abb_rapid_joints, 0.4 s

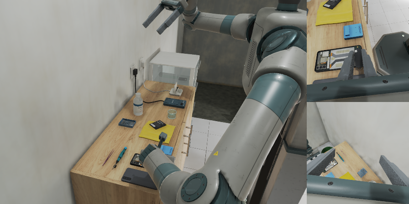R joints 83 43 -46 135 -101 90 44, 539 -107 557, 55 48 -68, 67 -74 3, 128. L joints 40 58 -83 111 -88 34 -60, 410 156 40, -1 -71 -71, -100 2 -1, 21. Torso joints 792. Base. Camera 282 878 726, 21 -86 -47, -97 -25 3
T_ROB_R: MoveAbsJ [82.9,43.1,-45.7,135.1,-101.1,89.9,43.7], vmax, fine, tool0;
T_ROB_R: g_MoveTo 128.0;
T_ROB_L: MoveAbsJ [39.7,58.1,-83.2,111.1,-88.2,33.7,-60.1], vmax, fine, tool0;
T_ROB_L: g_MoveTo 20.8;
Set_torso [792.3];
Set_base [0.0,0.0,0.0];

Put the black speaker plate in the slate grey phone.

T_ROB_R: MoveAbsJ [83.0,43.1,-45.7,135.1,-101.1,89.9,43.7], vmax, fine, tool0;
T_ROB_L: MoveAbsJ [39.5,55.8,-84.4,109.7,-90.6,32.5,-58.2], vmax, fine, tool0;
T_ROB_L: g_MoveTo 18.0;
Set_base [-0.1,0.0,0.0];
